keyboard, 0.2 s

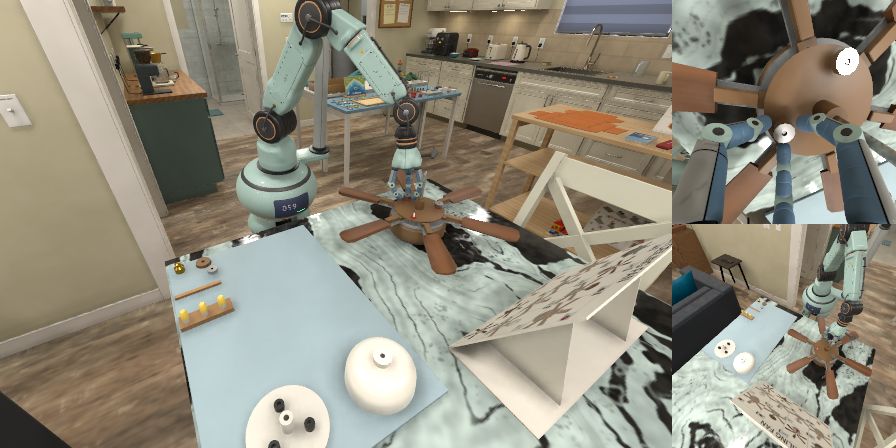R 226 470 844, 11 98 -17, -31 -13 -94, 33, tips 0 -25 147, 21 12 146, -22 12 146. Base. Camera 574, 0 57 82, 100 0 0

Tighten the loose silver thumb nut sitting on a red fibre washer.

> k3 q23 j4 x1
